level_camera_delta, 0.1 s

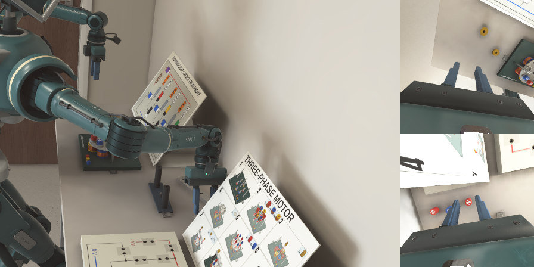R 121 836 1361, 8 95 -30, -96 -2 -29, 36. L -312 719 2051, 0 100 0, 38 0 -92, 37. Base. Camera 896, 5 41 91, 99 -13 0

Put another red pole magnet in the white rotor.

R500502501500500500500 L500500500 B500500500
